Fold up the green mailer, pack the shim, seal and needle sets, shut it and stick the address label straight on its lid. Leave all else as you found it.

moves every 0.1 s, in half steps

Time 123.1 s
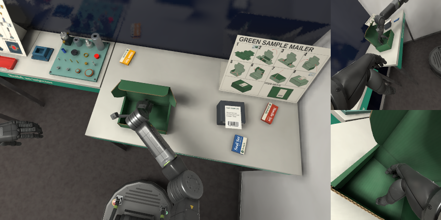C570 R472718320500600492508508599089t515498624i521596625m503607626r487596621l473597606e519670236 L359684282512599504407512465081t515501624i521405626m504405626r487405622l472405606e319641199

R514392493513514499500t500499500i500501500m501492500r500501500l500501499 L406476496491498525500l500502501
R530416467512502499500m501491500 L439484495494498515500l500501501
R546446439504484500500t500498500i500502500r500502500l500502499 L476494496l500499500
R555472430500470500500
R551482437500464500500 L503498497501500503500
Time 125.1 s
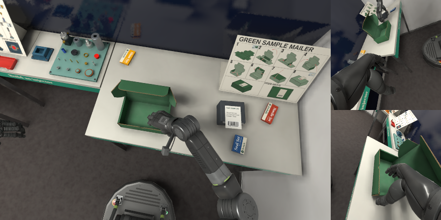C570 R495699296500600500417500556086t515496624i521597625m504597625r487598621l473598605e558664221 L346681281500600500407500464080t515501624i521405626m504405626r487405622l473405607e319639199

R514500489500464500500t500501500i500499500l500500501
R515500487499464502500
R515500487499464502500
R515500487500462500500
R514500489500462500500m500499500r500499500
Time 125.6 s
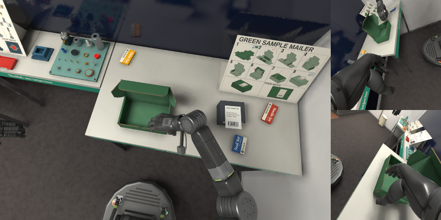C570 R498699293499600500403499525084t515497624i521596625m504597625r487598621l473598606e557663223 L346681281500600500407500464080t515501624i521405626m504405626r487405622l473405607e319639199

R514500489500464500500
R515498487500464500500
R515500485500464500500
R516500488500462500500t500501500i500499500m500499500r500499500l500499501
R516500488500464500500
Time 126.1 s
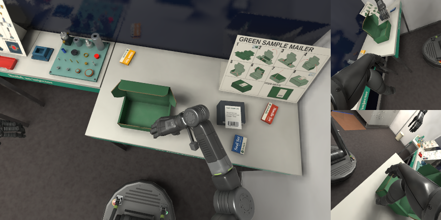C570 R502700290499600500401499487083t515498624i521596625m504596625r487597621l473598606e554661226 L346681281500600500407500464080t515501624i521405626m504405626r487405622l473405607e319639199

R517498486498464499500
R517500486499464497500
R515500487500464500500
R511500490500476500500
hold
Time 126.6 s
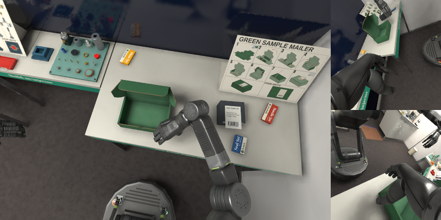C570 R506700287500600500410500457082t515498624i521595625m504596625r487596621l473595607e552659229 L346681281500600500407500464080t515501624i521405626m504405626r487405622l473405607e319639199

hold
hold
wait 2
R504498495 L502496496
R505498493e508494497 L501496494
hold
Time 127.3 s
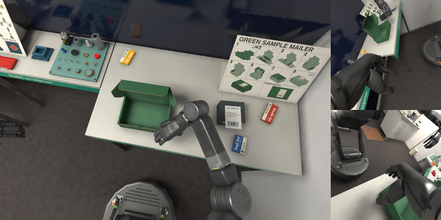C570 R506700286500600499410500457082t515498624i521595625m504596625r487596621l473595607e552658229 L345681281500600500407500464080t515501624i521405626m504405626r487405622l473405607e319639199

hold
hold
L503496499 B501500498
B506501490
B513503479
